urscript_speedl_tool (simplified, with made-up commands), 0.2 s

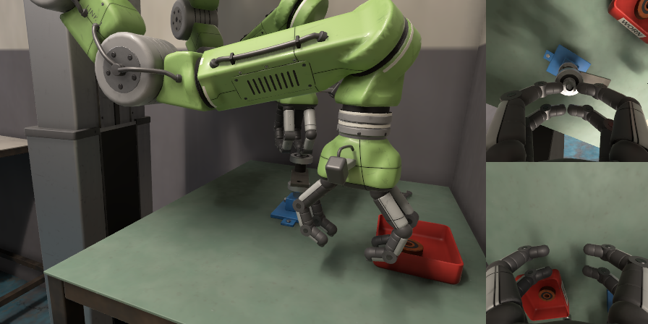R 145 211 393, 0 100 0, -83 0 56, 46, tips 18 -31 130, 18 31 131, -18 31 131, -18 -31 130. L 98 139 627, 0 100 0, 8 0 -100, 17, tips 18 20 132, 18 -13 132, -18 -9 130, -18 9 130. Base. Camera 260, 1 25 97, 100 -3 0

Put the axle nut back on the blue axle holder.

right: speedl(in_tool([0.000, 0.000, 0.000, 0.00, 0.00, 0.00]), a=5)
right: rq_move(163)
right: set_thumb([0.000, 0.000, 0.000])
right: set_index([0.000, 0.000, 0.000])
right: set_middle([0.000, 0.000, 0.000])
right: set_ring([0.000, 0.000, 0.000])
left: speedl(in_tool([0.007, 0.023, -0.002, 0.00, 0.00, -1.14]), a=5)
left: rq_move(203)
left: set_thumb([0.000, 0.019, -0.005])
left: set_index([0.000, -0.036, -0.005])
left: set_middle([0.000, -0.032, 0.000])
left: set_ring([0.000, 0.032, 0.000])
set_base([0.000, 0.000, 0.00])
